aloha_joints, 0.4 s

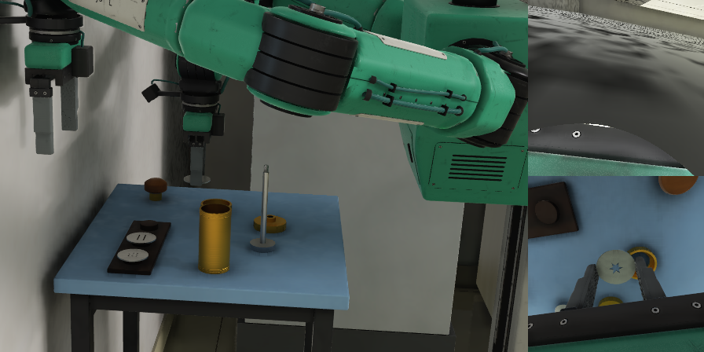R joints 106 27 -112 112 -83 71 -100, 503 -71 83, 1 1 -100, 3 -100 -1, 47. L joints 110 50 -96 85 102 -100 35, 640 353 261, 0 0 -100, 0 -100 0, 110. Torso joints 537. Camera 335 1450 557, 3 -95 -30, -100 -4 4
[1.912, 0.878, -1.681, 1.484, 1.775, -1.740, 0.613, 1.00, 1.842, 0.478, -1.951, 1.960, -1.445, 1.241, -1.751, 0.43, 0.537]

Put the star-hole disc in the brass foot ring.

[1.911, 0.877, -1.681, 1.482, 1.774, -1.740, 0.611, 1.00, 1.846, 0.575, -2.005, 2.089, -1.505, 1.212, -1.715, 0.34, 0.537]
